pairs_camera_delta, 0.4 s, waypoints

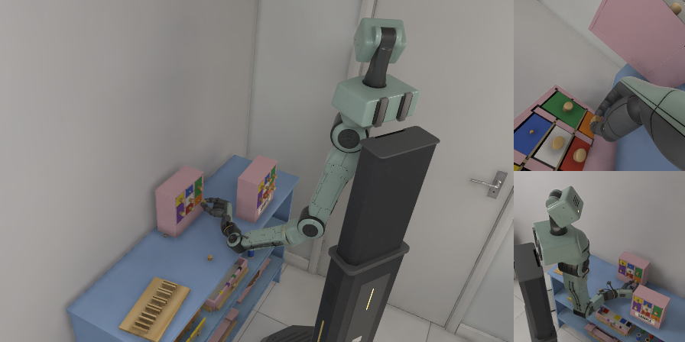R -222 141 2023, -88 -32 34, 46 -48 75, 4, tips 20 40 148, 21 72 150, 8 54 75, -14 52 68. Base. Camera 1375, 8 -82 -57

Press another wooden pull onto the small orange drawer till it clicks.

position x=-8 y=-2 z=+2 grip=-4 thumb thumb_x=+2 thumb_y=+13 thumb_z=-4 index index_x=+2 index_y=-13 index_z=-4 middle middle_x=+0 middle_y=-1 middle_z=+1 ring ring_x=+0 ring_y=-1 ring_z=+0 | base forward=+0 left=+0 turn_left=+0.0
